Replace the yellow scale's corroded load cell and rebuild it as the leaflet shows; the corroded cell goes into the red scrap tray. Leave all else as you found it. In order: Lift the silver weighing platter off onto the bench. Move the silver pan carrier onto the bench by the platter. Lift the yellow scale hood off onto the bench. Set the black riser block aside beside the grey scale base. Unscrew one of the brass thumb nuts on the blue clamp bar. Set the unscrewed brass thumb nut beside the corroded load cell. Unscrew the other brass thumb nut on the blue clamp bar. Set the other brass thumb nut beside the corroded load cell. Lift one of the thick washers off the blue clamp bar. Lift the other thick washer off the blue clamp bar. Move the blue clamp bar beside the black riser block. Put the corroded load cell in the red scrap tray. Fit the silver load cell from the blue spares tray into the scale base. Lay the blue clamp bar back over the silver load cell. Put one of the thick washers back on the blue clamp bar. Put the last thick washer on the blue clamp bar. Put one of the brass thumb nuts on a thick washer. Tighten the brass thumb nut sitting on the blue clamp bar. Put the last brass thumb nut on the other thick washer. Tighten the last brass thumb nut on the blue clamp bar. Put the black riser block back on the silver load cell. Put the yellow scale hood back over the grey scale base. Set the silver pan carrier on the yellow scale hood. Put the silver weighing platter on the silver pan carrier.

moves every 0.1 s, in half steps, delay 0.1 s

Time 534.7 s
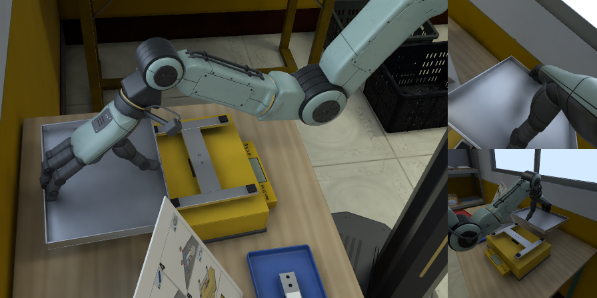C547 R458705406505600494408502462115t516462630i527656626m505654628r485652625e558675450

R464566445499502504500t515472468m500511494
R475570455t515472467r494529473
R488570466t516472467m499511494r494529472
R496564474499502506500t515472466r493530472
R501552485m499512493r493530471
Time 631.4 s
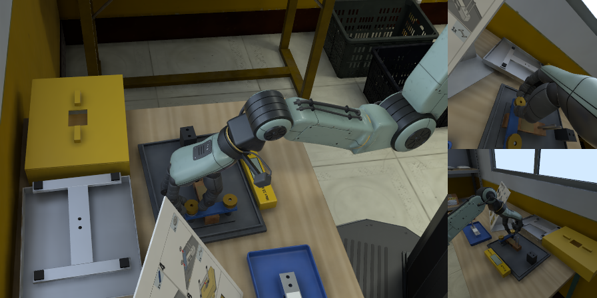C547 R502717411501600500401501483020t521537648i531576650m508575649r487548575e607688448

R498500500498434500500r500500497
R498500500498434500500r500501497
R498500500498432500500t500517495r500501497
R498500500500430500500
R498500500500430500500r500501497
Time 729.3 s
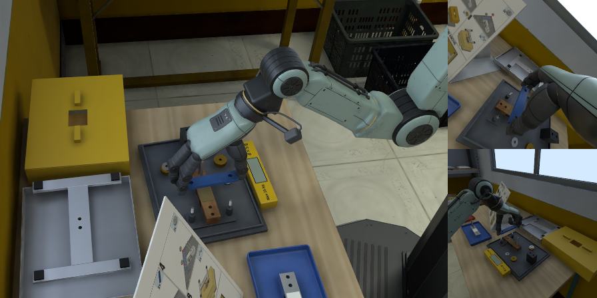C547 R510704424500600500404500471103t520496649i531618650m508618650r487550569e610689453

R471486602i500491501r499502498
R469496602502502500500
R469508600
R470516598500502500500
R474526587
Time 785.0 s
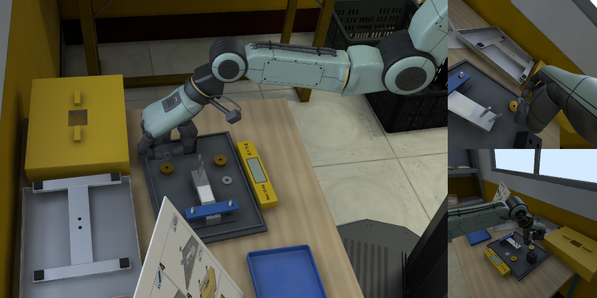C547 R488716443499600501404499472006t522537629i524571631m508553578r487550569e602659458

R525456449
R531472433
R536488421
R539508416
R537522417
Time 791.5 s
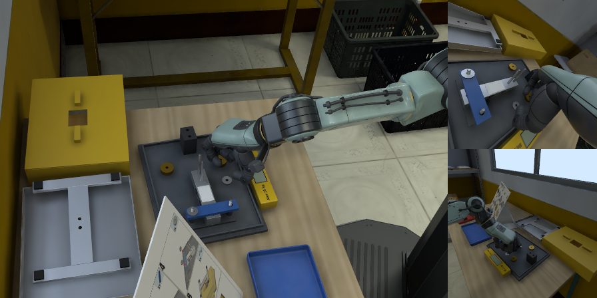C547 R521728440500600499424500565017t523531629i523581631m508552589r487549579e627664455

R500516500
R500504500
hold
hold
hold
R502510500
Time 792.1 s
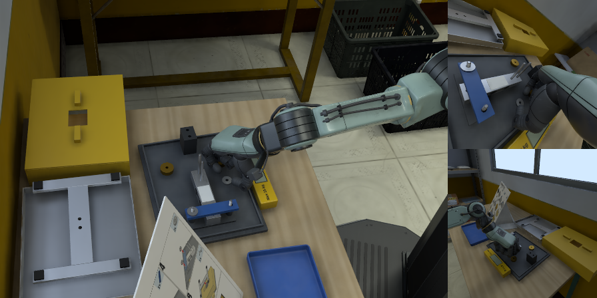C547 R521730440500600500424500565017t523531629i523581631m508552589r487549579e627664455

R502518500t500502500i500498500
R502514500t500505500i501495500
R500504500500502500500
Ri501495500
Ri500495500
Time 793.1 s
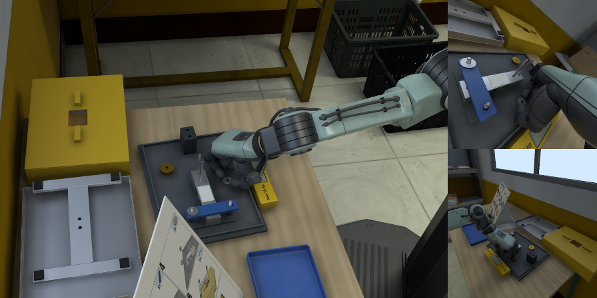C547 R521733440500600500424500565006t522536629i524571631m508552589r487549579e626664455

Rt500503498i500498498m500500496r500500496
Rt500504499i500497499
Rm500500496r500500497
Rm500500496r500500497
Rm500500496r500500497
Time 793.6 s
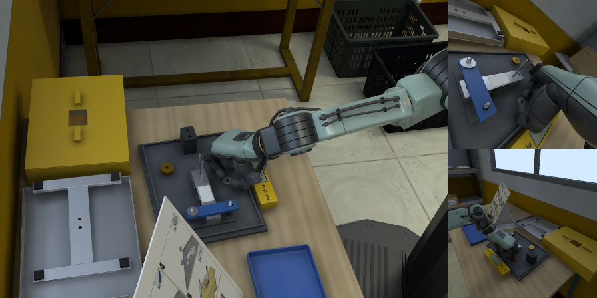C547 R521733440500600500424500565006t522537629i524571630m508552583r487549574e626664455

R500498500m500500496r500500497
R500492500m500500497r500501497
R500480500
R500458500t501504498i501496499m500501498r500501498
R500440498500496500500
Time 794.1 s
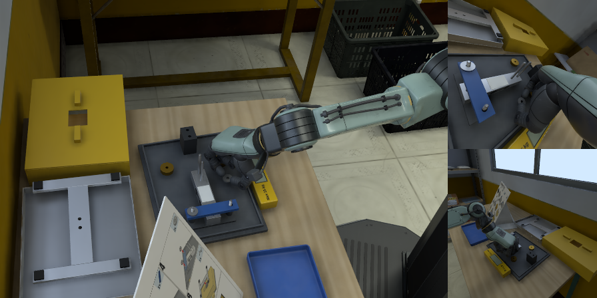C547 R521728440500600500424500565005t522537629i524571630m508553579r487550570e627664455

R500428490500486500500r500501499
R502426481501476498500t501504498
R500444475501468498500t501504499
R499464471500464500500i500496498
R499478471498462500500
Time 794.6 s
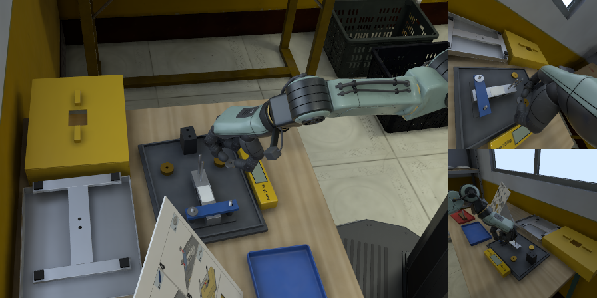C547 R521711434500600500411500545005t522537629i524571631m508553578r487551569e630664456

R499488471498462500500
R501496471500464500500
R501498471500464500500
R499502471498462500500
R499506471498462500500
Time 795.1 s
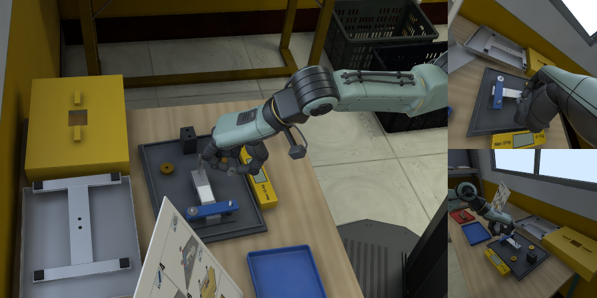C547 R521710426500600500401500510005t523537629i524571631m508553578r487551569e632664457

R501508471498462500500
R501512471498464500500
R499516471500466500500
R500522473500468500500
R500528484498480500500
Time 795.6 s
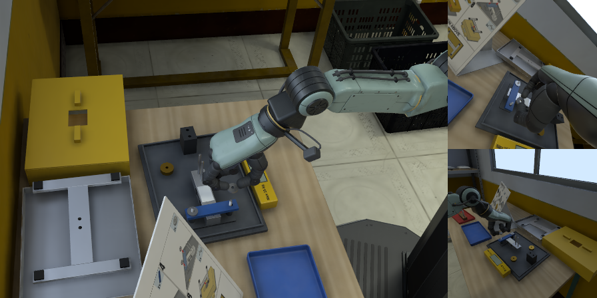C547 R521714418500600501403500476005t523537629i524571631m508553578r487551569e631664457

R501530494498492500500
R502520500
R500508502t500503499i500497499m500500501r500500501
Rm500500502r500499502
R500500500m500499503r500499503
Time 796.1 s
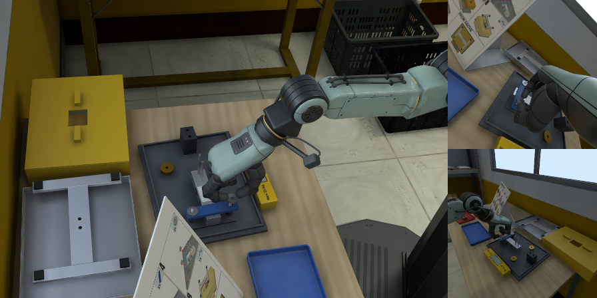C547 R521718417500600500404500472005t522537629i524571631m508553579r487550570e631664457

hold
hold
R498502500500498500500
R496504501
R496506501
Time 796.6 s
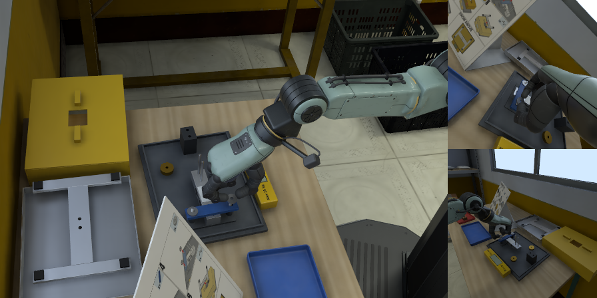C547 R521719417500600500404500472005t522537629i524571631m508552581r487550572e630664457

R498512500
R500514502
R500512502
R500510500
hold
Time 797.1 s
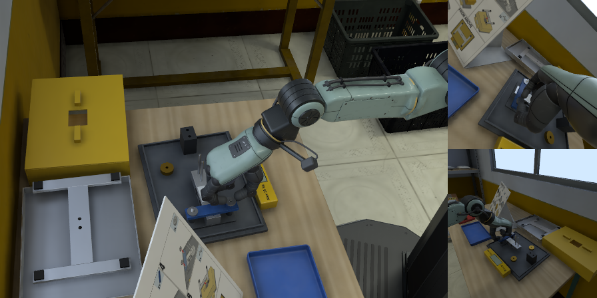C547 R521722418500600500404500472005t522537629i524570631m508552581r487550572e630664457

hold
hold
hold
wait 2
R500510500
R500518500
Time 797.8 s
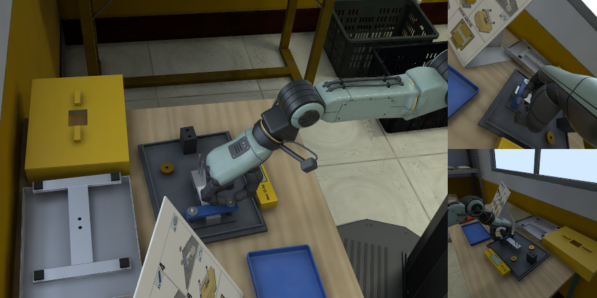C547 R521722417500600500404500472005t522537629i524570631m508552581r487550572e630664457

R500512500500500498500
R500504500
hold
Rt501503499m500500501
Ri500498499
Rt500501500i500499500m500501500
Rt500499500i500501500m500500499
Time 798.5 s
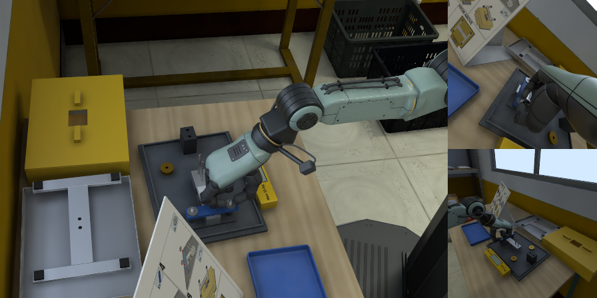C547 R521724417500600500404500472005t522537629i524570631m508553581r487550572e630664457

hold
Rt500498500i500502500
hold
Rt500496500i499504500
Rt500496500i499508500m500500503r500499502
Rt500497500i499509500m500500506r500499505
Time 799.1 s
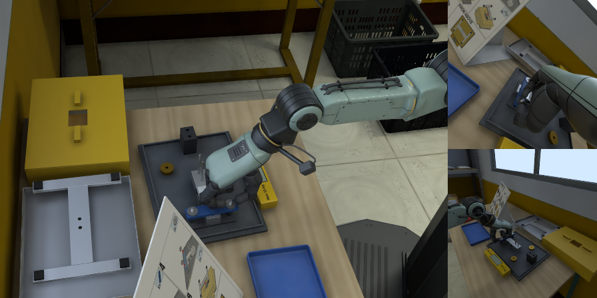C547 R521724417501600500404501472012t522532629i524574630m508552581r487549573e630664457

Rt500500499i499507501m500500507r500499506
R500496500t500502500i499505501
R500476500t500503500i500500501m500500504r500500503
R500456500t500502499i500497499m500500501r500500501
R500450500t500503498i501495498m500500497r500500497
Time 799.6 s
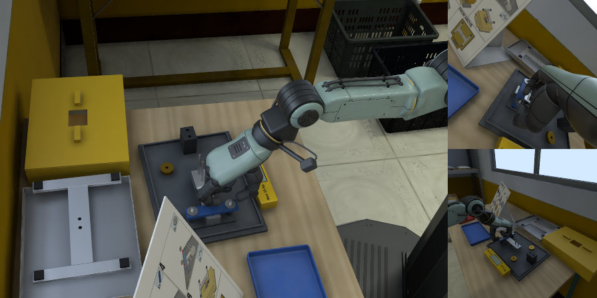C547 R521719417500600500404500472013t522534629i523580631m508552589r487548579e630664457

R500456500t500501500i500498500m500501500r500500501
R498474500i500499500m500500501r500500501
Rt500499501i500501501
hold
hold
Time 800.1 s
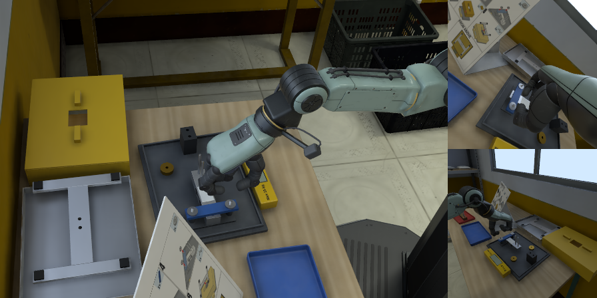C547 R521713418501600500404500472011t522534629i523578630m508552589r487548579e629664457

hold
Rt500497504i499504506m499500505
Rt500486515i500519517m498506527
Rt502467520i502535519m498534552
Rt498464515i504538511m500563552
Rt498470504i504524501m502558531
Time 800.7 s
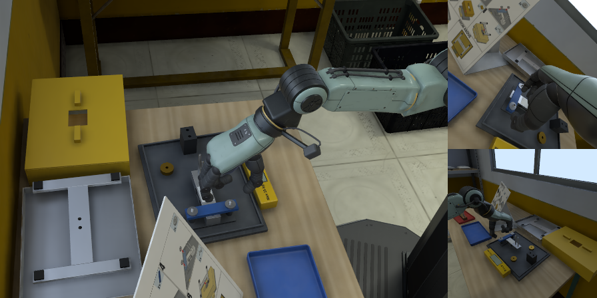C547 R521713418501600500404501472075t523504649i525614651m507583642r487548579e629664457

Rt497483498i505507499m501535508
Ri504503500m501517500
Ri503500501m500511500
hold
Ri501501500
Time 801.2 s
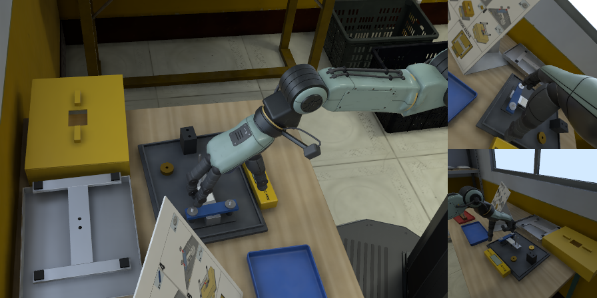C547 R521713418501600500404501472115t520487647i530622650m508625650r487548579e629664457

hold
hold
hold
hold
R500488500t500504501i500498501
R501476504t500509502i500494501m500496500
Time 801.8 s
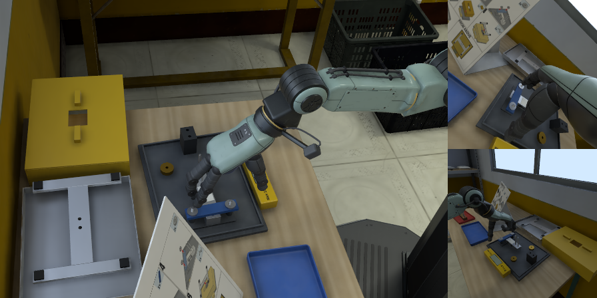C547 R521713418501600500404501472115t520487647i531625649m508626650r487548579e629664457

R498472511t500512501i500491501m500493500
R497474521500498500500t500512500i500491499m500490499
R494474536t499510500m500489500
R493476549500496500500t499509500i500494499m500489500
R493480557500496500500t500510500i500493500m500489500
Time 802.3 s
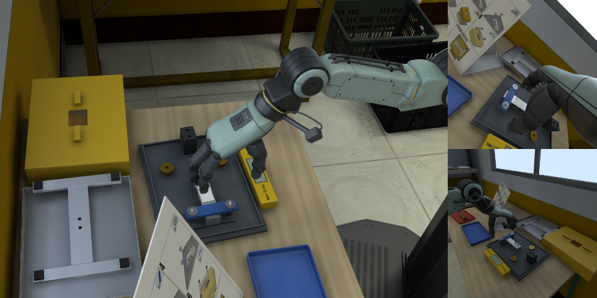C547 R520705424500600500405500470090t519504649i531612650m508613650r487548579e629664457

R493484563500496500500t500511500i500490500m500489500
R493488565500496500500t500510500i500489500m500489500
R493494565502494500500t500509500i500489500m500489500
R493500563t500509500i500489500m500489500
R491504558500496500500t500508500i500489500m500489500
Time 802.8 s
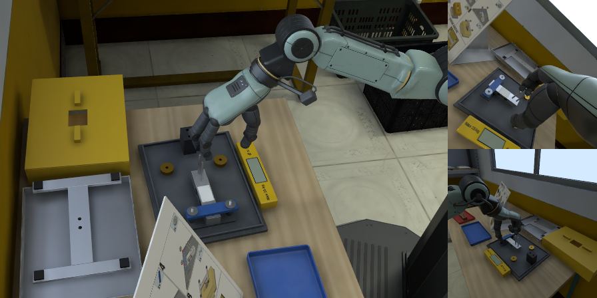C547 R518702442500600500406500465058t519519649i531596650m508596650r487548579e628664459

R494510545t500509500i500489500m500489500
R498514533502498500500t500502500i500495500m500495500
R498518519t500503500i500496500m500497500
R499522506
R500532502t501506499i500497499m500497499r500500498
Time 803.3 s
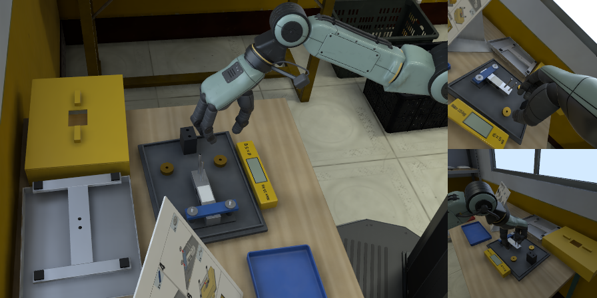C547 R517706451500600500407500463038t519527649i531584650m508584650r487548579e627664460

R500542502t500502500i500499500m500499500r500500501
R500548500r500500501
R500548500
R500538500
R500528500
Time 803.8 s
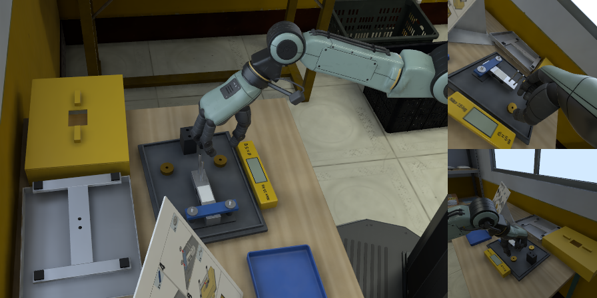C547 R517718451501600500407501463035t519529649i531583650m508583650r487548580e628664459

hold
R500504500
hold
hold
hold
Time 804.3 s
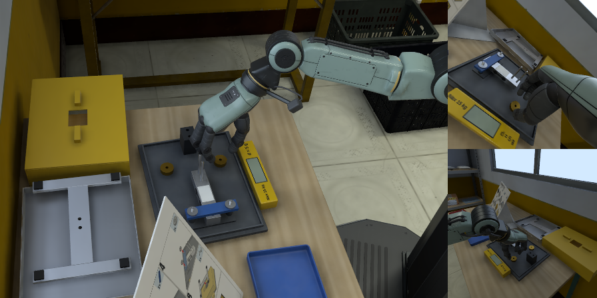C547 R517720451500600500407500464035t519529649i531583650m508583650r487548580e629664459

R502518501
R504534501t500503500i500498500m500498500
R502534501t500506500i500495500m500495500
R500524500i500495500
R500512500t500505500i500495500m500495500
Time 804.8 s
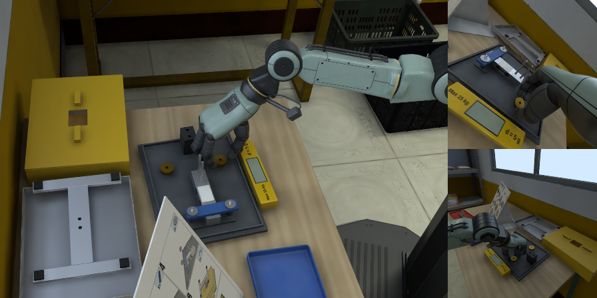C547 R517727452500600500407500464026t519534649i531579650m508579650r487548580e629664459

Rt500505500i500495500m500495500
Rt500504499i500498500m500499500
R500500500t501510497i499496498m500497498r500500497
Rt502516495i499493497m500494497r500500496
Rt502517495i499492497m500493497
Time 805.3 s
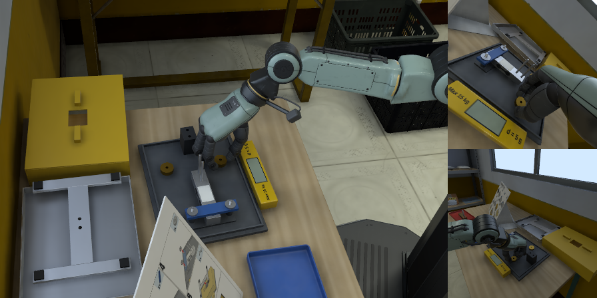C547 R517728452500600500407500464021t520537648i531578650m508576649r487549577e629664459

R500496500i499490497m500492497r500500496
R500474500
R500452500r500500497
R500436498t501516495r500501497
R501430496500496500500
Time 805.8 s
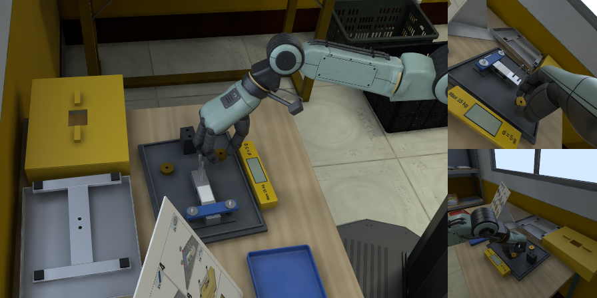C547 R517718451500600500407500464020t520537648i532577649m508576649r487549572e629664459

R502438483500482500500r500501497
R503454470500470498500
R504468464500466498500r500501497
R503478460500462498500
R505486460500460498500
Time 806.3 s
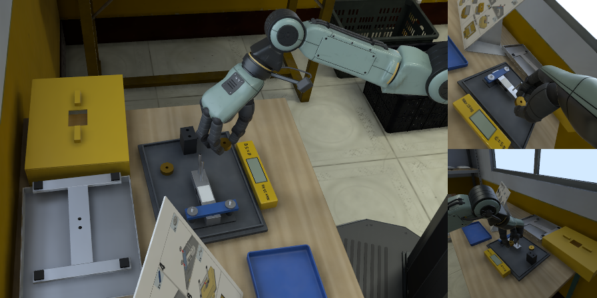C547 R518706444500600500420500440020t520537648i532577650m508576649r487550568e624664460

R505490460498462500500r499501499
R505494462498462500500
R503496462500462498500
R505498460500462498500
R505498460498462500500
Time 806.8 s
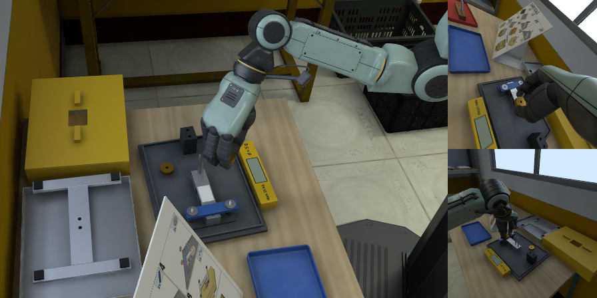C547 R520705433500600501447501415020t520537648i532577650m508576649r486551567e616662459

R505500462498462500500
R505502462500464498500
R505506462500464498500
R505510462498462500500
R504514464498464500500
